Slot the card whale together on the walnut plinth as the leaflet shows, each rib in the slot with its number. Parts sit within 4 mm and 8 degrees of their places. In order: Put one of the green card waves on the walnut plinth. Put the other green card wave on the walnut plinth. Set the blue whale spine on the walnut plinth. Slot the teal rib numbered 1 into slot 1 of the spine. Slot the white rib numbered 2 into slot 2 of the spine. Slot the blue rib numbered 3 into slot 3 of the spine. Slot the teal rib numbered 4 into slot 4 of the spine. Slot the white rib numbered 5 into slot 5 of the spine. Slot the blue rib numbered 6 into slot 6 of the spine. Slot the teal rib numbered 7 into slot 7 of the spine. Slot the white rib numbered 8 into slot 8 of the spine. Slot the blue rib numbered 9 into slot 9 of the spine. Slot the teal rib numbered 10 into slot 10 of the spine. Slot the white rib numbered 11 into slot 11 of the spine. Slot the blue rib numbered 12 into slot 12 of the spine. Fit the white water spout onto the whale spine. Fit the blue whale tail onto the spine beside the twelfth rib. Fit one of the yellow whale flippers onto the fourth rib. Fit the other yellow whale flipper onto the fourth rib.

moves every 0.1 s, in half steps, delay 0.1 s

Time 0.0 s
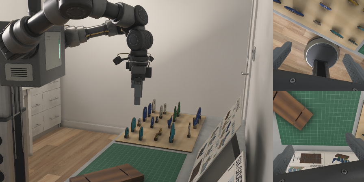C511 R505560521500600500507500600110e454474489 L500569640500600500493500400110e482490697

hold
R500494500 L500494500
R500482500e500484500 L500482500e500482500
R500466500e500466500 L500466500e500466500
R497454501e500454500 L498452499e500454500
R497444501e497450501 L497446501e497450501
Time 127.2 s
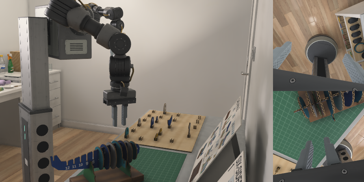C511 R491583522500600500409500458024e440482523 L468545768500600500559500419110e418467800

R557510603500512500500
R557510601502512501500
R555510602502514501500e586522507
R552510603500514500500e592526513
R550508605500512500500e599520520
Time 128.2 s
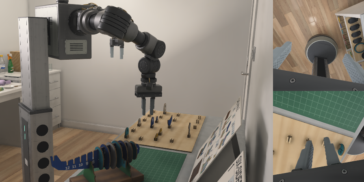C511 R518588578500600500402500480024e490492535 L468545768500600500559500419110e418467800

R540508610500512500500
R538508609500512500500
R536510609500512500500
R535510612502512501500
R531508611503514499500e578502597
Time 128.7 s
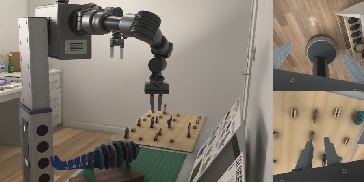C511 R528591607500600499400500491024e517494558 L468545768500600500559500419110e418467800

R529508611501514498500e571502603
R528508612500512500500
R526510614500512500500
R524508613500512500500
R522508612500512500500
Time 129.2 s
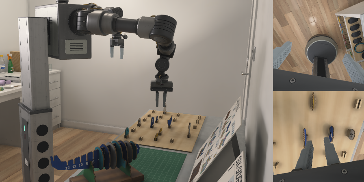C511 R536594636500600500400500504024e533496586 L468545768500600500559500419110e418467800

R521508614500512500500
R520508614501512498500
R520508614503512499500e514508610
R520508614501512498500
R520508614500512500500
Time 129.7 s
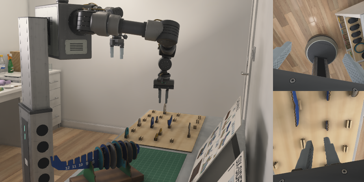C511 R542596667500600500401500515024e538499616 L468545768500600500559500419110e418467800

R519508616500514500500
R519508616501514498500
R520508614501512498500
R518508611501512498500
R516510604501512498500
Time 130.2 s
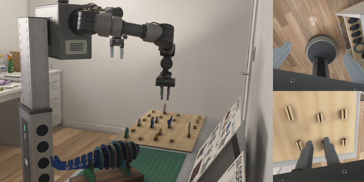C511 R547598697500600499404500527024e533504648 L468545768500600500559500419110e418467800

R512520571
R508526534
R504520508
R502508501503502499500
R503500499
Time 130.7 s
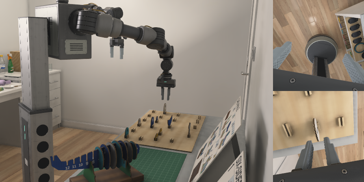C511 R549603710500600499405500531024e527508660 L468545768500600500559500419110e418467800

R501498498500500500500
R500498500
hold
R500502500
R503510499
